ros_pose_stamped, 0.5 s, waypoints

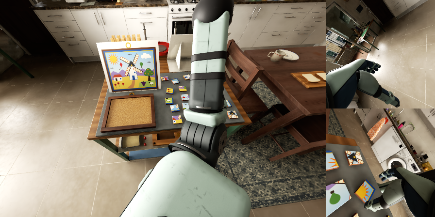R 61 -512 70, 0 2 -100, -88 47 1, 68, tips 13 -1 104, 20 80 105, 5 80 106, -8 34 56. L 453 378 261, 0 1 -100, -99 -15 0, 81, tips 13 10 103, 18 -89 104, 3 -89 105, -11 -90 102. Base. Head -53 55. Camera 95 -58 576, 34 -46 -82, -80 -60 0
right_pose: {position: {x: 0.0611, y: -0.5125, z: 0.0700}, orientation: {x: -0.512, y: 0.859, z: 0.007, w: 0.005}}
right_gripper: {position: 0.0681}
right_thumb: {thumb_x: 0.0126, thumb_y: -0.0008, thumb_z: 0.1044}
right_index: {index_x: 0.0201, index_y: 0.0800, index_z: 0.1050}
right_middle: {middle_x: 0.0052, middle_y: 0.0797, middle_z: 0.1055}
right_ring: {ring_x: -0.0084, ring_y: 0.0336, ring_z: 0.0556}
left_pose: {position: {x: 0.4531, y: 0.3785, z: 0.2611}, orientation: {x: -0.759, y: 0.651, z: 0.001, w: 0.002}}
left_gripper: {position: 0.0806}
left_thumb: {thumb_x: 0.0126, thumb_y: 0.0103, thumb_z: 0.1033}
left_index: {index_x: 0.0177, index_y: -0.0890, index_z: 0.1043}
left_middle: {middle_x: 0.0034, middle_y: -0.0895, middle_z: 0.1053}
left_ring: {ring_x: -0.0105, ring_y: -0.0901, ring_z: 0.1021}
base: {forward: 0.0000, left: 0.0000, turn_left: 0.000}
head: {pan: -0.930, tilt: 0.960}

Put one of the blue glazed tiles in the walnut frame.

right_pose: {position: {x: 0.0619, y: -0.5122, z: 0.0217}, orientation: {x: -0.516, y: 0.857, z: 0.003, w: 0.001}}
right_gripper: {position: 0.0678}
right_thumb: {thumb_x: 0.0128, thumb_y: -0.0015, thumb_z: 0.1046}
right_index: {index_x: 0.0201, index_y: 0.0794, index_z: 0.1047}
right_middle: {middle_x: 0.0052, middle_y: 0.0799, middle_z: 0.1055}
right_ring: {ring_x: -0.0084, ring_y: 0.0336, ring_z: 0.0557}
left_pose: {position: {x: 0.4530, y: 0.3786, z: 0.2611}, orientation: {x: -0.759, y: 0.651, z: 0.001, w: 0.002}}
head: {pan: -0.927, tilt: 0.960}
